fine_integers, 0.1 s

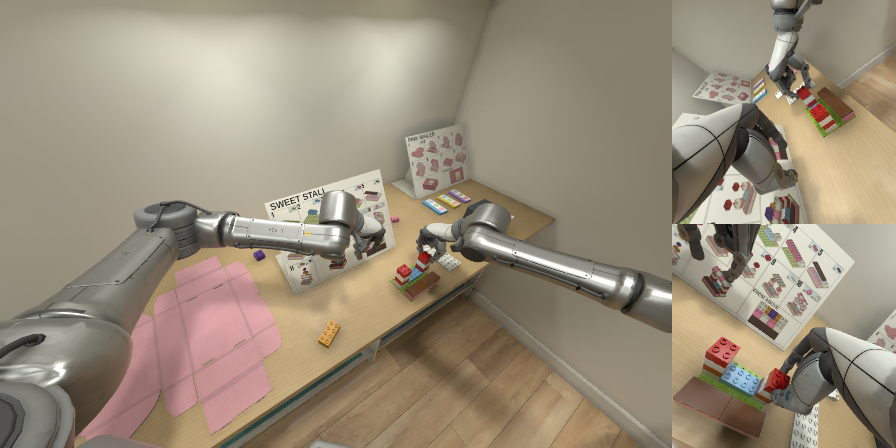R 684 -194 89, 0 0 -100, 77 64 0, 14, tips 15 30 134, 18 71 136, 7 49 68, -11 47 60. L 617 -2 140, 7 6 -100, -71 70 -1, 21, tips 14 -25 134, 17 -77 136, 7 -47 80, -11 -43 71. Base. Head 9 40. Camera 140 13 642, 76 13 -64, 16 -99 0
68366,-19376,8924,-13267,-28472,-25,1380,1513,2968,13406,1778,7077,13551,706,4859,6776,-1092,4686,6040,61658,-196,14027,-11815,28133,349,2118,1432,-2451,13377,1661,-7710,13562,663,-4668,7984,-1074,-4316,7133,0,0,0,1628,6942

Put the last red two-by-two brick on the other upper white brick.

67996,-19472,8819,-13267,-28464,-27,0,2012,5964,12308,2154,4098,12354,706,4861,6768,-1091,4694,6043,61654,-193,14027,-11815,28136,346,2089,1479,-2445,13381,1640,-7684,13560,657,-4661,8046,-1073,-4315,7143,-2,-10,-2,1625,6942
